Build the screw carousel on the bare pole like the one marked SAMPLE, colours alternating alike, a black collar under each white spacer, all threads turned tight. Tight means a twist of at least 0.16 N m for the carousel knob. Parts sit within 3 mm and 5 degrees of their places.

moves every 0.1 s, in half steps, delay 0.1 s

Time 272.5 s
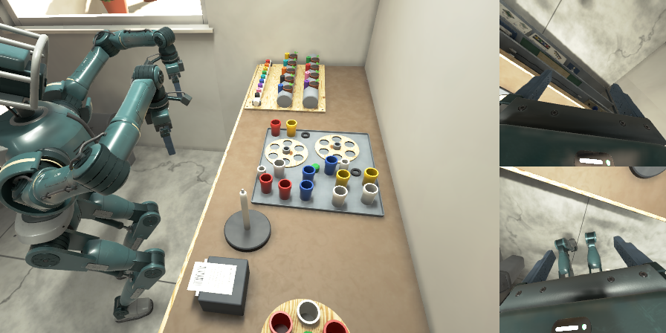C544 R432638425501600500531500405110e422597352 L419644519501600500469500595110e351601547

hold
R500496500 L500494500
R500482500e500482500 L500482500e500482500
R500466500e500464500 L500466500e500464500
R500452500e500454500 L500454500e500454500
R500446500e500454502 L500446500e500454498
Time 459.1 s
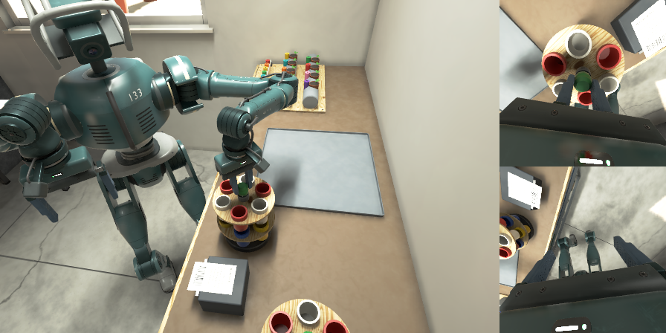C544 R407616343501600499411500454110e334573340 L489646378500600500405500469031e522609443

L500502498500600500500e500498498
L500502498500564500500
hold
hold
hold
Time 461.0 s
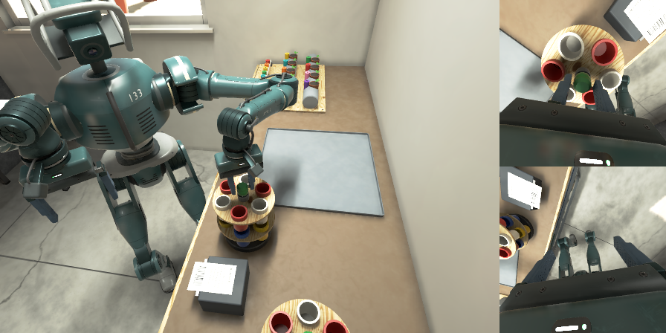C544 R407616343501600499411500454110e334573341 L489646377500600500412500453041e522609442

L500500500500394500500
L500500500500394498500e500496498
L500500500500394498500
L500500500500392500500
Re500500502 L500502500500392500500e500494502
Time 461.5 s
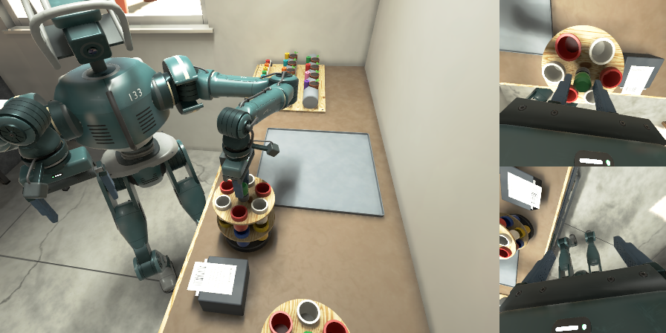C544 R407616343501600499411500454110e333573340 L489646377500600500489500401041e522608443

L500500500500394500500
L500498500500394500500
L500500500500394500500
L500500500500394500500
L500500500500394500500e500492502
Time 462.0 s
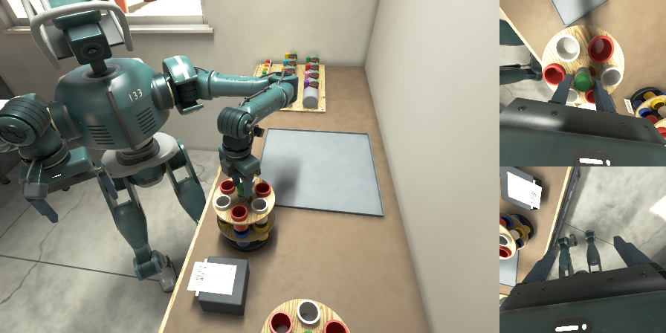C544 R407616343501600499411500454110e333573341 L489646377500600500576500435041e522608443

L500500500500394500500
L500500500500392500500
L500500500502392500500
L500500500502392500500
L500500500500394500500e500490502
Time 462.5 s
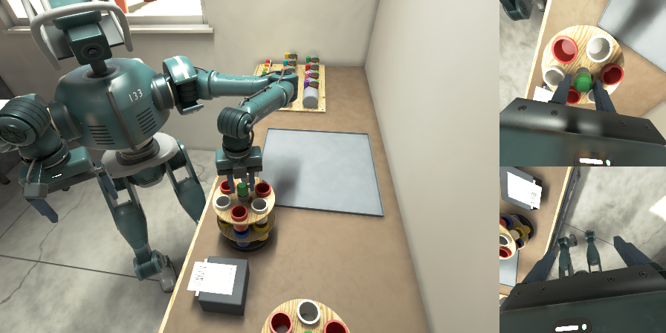C544 R407616343501600499411500454110e333573341 L489646377500600500596500528041e522607443

L500500500500396498500
L500500500500394498500
L500500500500394500500
L500500500500394500500
L500500500500394500500
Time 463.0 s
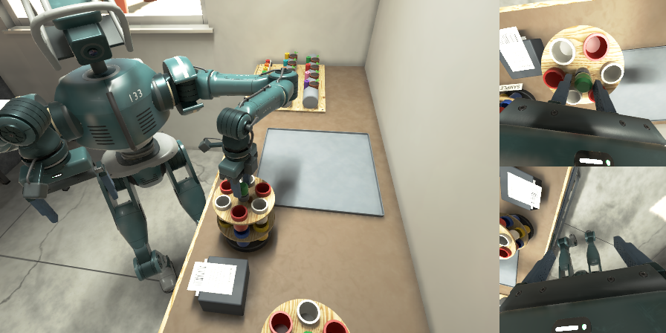C544 R407616343501600499411500454110e334573341 L489646377500600500531500595041e522606443

L500500500500412500500
L500500500500450500500
hold
hold
L500500500500500500478
